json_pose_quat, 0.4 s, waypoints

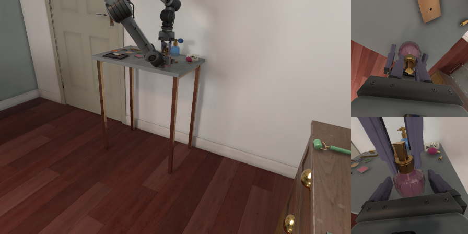R 446 156 841, 26 93 -26, 96 -26 0, 94. L 445 151 894, 0 0 -100, 99 -15 0, 30. Base. Camera 397 -1390 1245, 8 88 -46, 100 -6 6
{"right": {"position": [0.446, 0.156, 0.841], "rotation": [0.368, -0.629, -0.482, -0.486], "gripper": 0.094}, "left": {"position": [0.445, 0.151, 0.894], "rotation": [0.000, 0.759, 0.651, -0.001], "gripper": 0.030}, "base": [0.000, 0.000, 0.000]}

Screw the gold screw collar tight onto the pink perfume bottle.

{"right": {"position": [0.437, 0.121, 0.885]}, "left": {"position": [0.445, 0.150, 0.894], "rotation": [0.001, 0.760, 0.650, -0.002], "gripper": 0.043}}
